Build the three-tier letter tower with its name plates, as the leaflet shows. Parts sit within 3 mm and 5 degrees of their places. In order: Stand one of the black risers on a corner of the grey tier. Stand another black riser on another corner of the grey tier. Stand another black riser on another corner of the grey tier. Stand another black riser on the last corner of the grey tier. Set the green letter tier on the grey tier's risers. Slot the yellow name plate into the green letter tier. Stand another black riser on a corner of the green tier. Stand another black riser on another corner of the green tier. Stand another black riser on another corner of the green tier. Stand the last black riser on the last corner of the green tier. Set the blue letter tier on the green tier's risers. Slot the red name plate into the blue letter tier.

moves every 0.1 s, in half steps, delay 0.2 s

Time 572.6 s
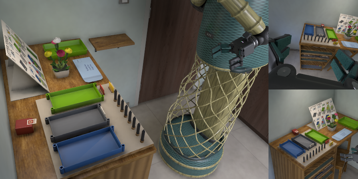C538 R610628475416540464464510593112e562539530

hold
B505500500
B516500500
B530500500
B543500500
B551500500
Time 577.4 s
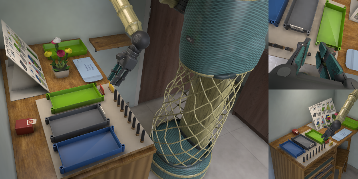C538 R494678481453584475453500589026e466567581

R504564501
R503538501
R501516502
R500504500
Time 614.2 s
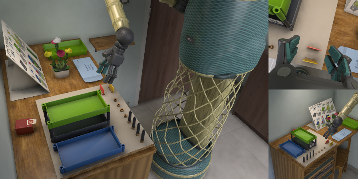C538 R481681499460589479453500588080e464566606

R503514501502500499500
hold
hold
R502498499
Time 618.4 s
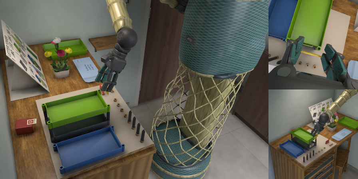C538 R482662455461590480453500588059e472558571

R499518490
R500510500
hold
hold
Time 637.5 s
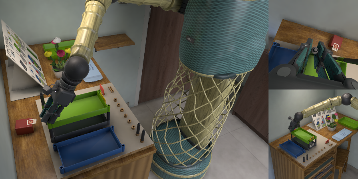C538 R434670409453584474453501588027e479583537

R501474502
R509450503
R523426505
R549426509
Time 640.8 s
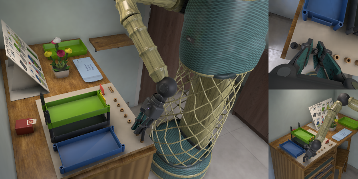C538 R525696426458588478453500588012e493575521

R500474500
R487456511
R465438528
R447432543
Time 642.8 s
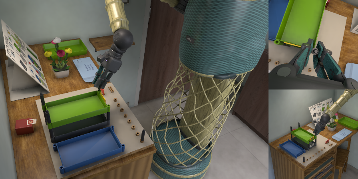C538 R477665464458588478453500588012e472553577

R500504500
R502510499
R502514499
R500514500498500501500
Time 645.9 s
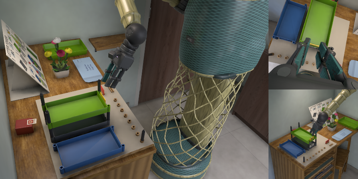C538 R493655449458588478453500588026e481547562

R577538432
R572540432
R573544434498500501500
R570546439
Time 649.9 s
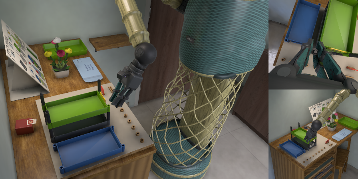C538 R495663436457588477453500588012e483553549

R487518506
hold
hold
R501500502
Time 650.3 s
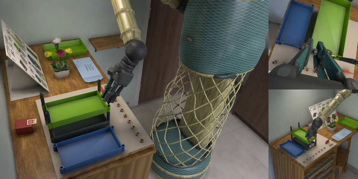C538 R490665439457587477453500588012e481554552

hold
R500500500
hold
R503500497
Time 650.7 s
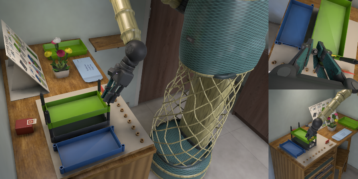C538 R489665439457587477453500588012e481554552

hold
hold
R498504501
R498510501
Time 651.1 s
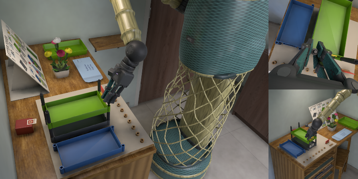C538 R490665439457587477453500588012e481554552

R499514498
R501516497
R500514500
R500512500
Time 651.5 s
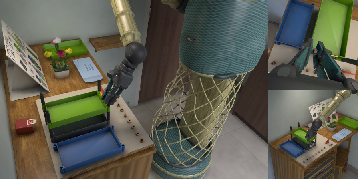C538 R489668439457588478453500588012e481556551

R500506500
hold
R500506500499500498500
hold
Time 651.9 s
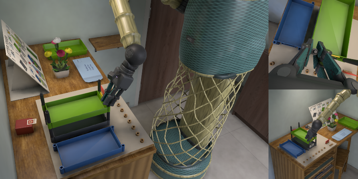C538 R489669439457587477453500588012e481556550

hold
R500500500
hold
hold
hold
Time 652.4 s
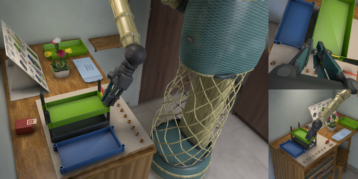C538 R489669439458588477453501588012e481556551

R500500500500500500511
hold
hold
hold
hold
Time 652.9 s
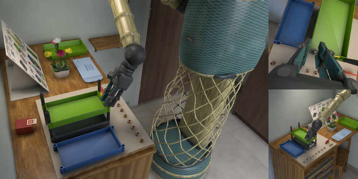C538 R489669439458588477453501588023e481556551

R502488499
R502474499
R502444499
R501416497
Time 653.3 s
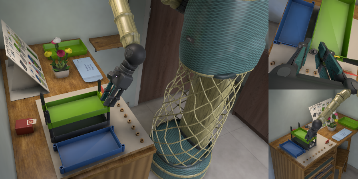C538 R489667439458588477453501588023e481555552

R496422470
R489446434
R484484406
R483514398502500499500
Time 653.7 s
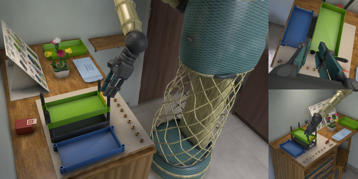C538 R489652435458588477453501588023e484549551

R482536403
R482544407
R483554411
R486562412500500500500
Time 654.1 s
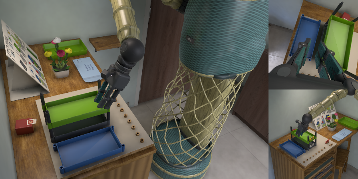C538 R485655413459588478453500589023e489560534

R486570418
R486576425
R489578441
R494578458
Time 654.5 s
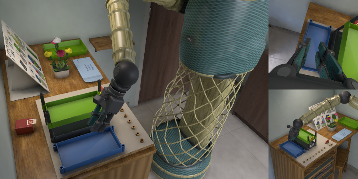C538 R482669395459589480454499589023e495577518

R496564476
R497544491
R499520498
hold
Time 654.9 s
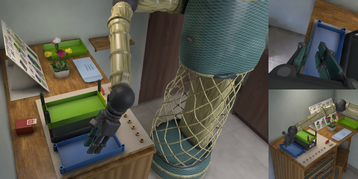C538 R481684387459589479454499589023e499589511

R502502499
R500502500
hold
hold
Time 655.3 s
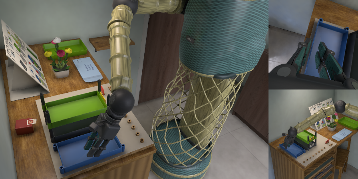C538 R481686386459589478453500588023e499589511

hold
R499498503
hold
hold
hold
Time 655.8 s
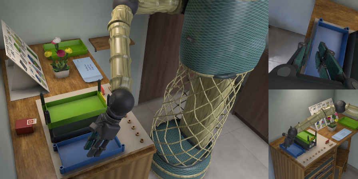C538 R480686387459589478453500588023e499589511

R503514501
R502530499
R502546499
R500554500
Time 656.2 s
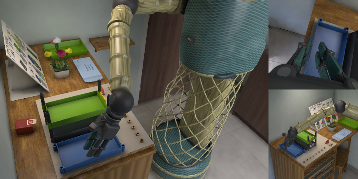C538 R481688387459589478453500588023e499591511

R500544500
R500526500
R500510500
hold
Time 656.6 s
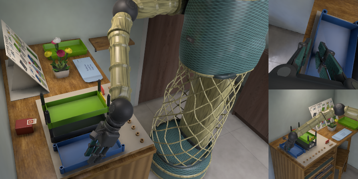C538 R481698387459589478453500588023e499597509

hold
hold
R501500502499500498476
hold
hold
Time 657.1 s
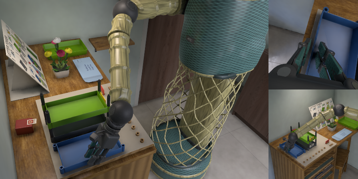C538 R481698387459589478453500588023e499597509

R500498500
hold
hold
R500490500
R500474500
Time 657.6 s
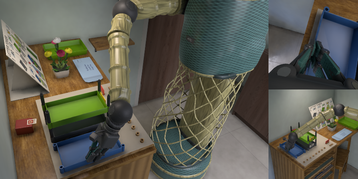C538 R481698387460589478453501588002e499597510

R500446500
R500414500
R501392502503498501500
R503390501
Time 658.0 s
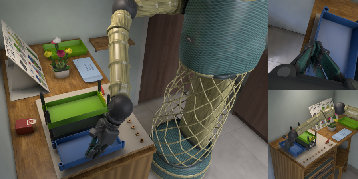C538 R480687387460589478453501589002e498590512

R502392506
R501392515
R496396531503500501500
R494406552
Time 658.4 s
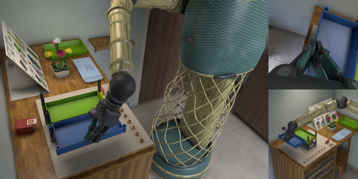C538 R480664388459589478453500588002e497576516

R485422570
R473434585
R459454592
R446472592
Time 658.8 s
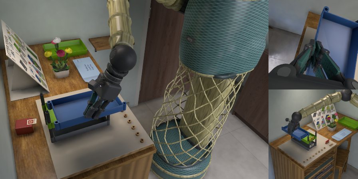C538 R477646402459588478453499588002e491562531

R440498581
R437522565
R451538544
R473536520
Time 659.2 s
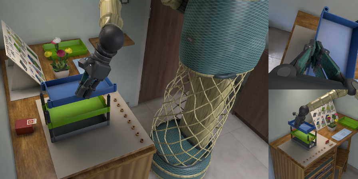C538 R465645419459589479452499588002e482558547

R493524504
R503510501503500501500
R503500501
hold
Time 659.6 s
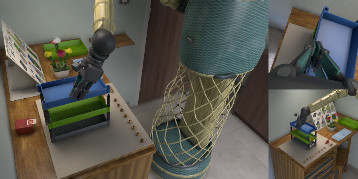C538 R461650422459589479453499588002e480560549

hold
R502502499
R504506499503502501500
R502508499
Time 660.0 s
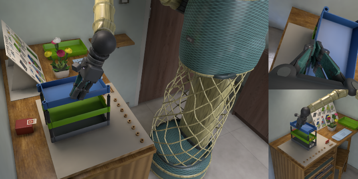C538 R461650422459589479453499588002e480561549

R502510499
R500510500
R500510500
R502510499
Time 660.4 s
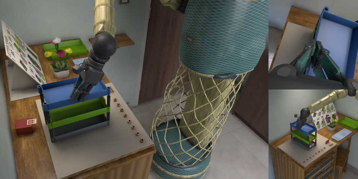C538 R461653422459589481453498588002e480562548

R502510499
R502508499
hold
hold
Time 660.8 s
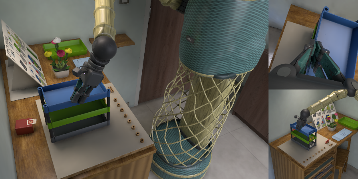C538 R461655422458589480453498588002e480563547

hold
R500502500500500500540
R500500500500500500540
R500500500500500500540
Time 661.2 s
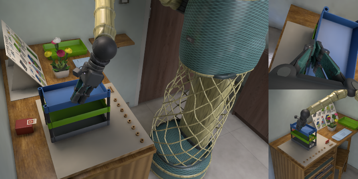C538 R462655422458589480453498588007e480563547

R500498500500500500540
R500498500500500500532
hold
hold
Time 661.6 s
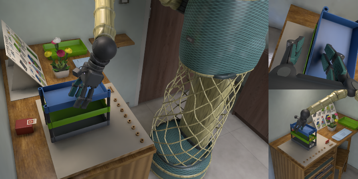C538 R461655422458589480453498588079e480563547

hold
R503496501
R503482503
R504468518
R506460551
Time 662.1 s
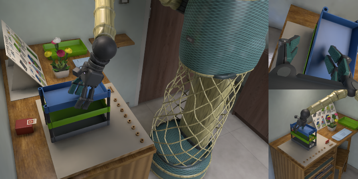C538 R462654422458589480453498588079e480562548

R510460581
R511464597
R513474601499500498500
R513484601
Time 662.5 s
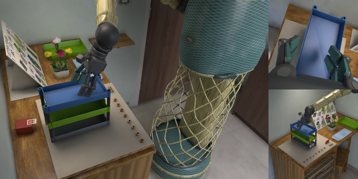C538 R463645437458589480453498588079e477553562

R511492604501500497500
R512502606
R513512603501502497500
R513522601501500497500
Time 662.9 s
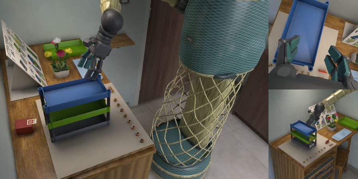C538 R466643460459589479453499588079e474547583

R511534597
R511548591501500497500
R510562581
R508578567501502497500
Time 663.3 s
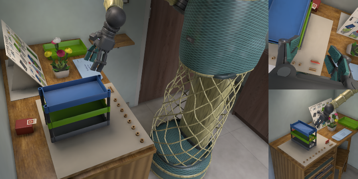C538 R468650481460589479453500588079e472548601

R507588553
R506596536501500497500
R504598524
R502590512
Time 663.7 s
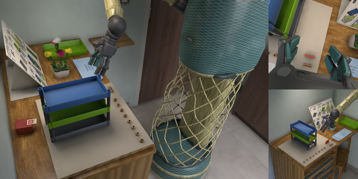C538 R470669493461590479453500588079e467557607

R501576504
R500550500
R502528499
R503512501
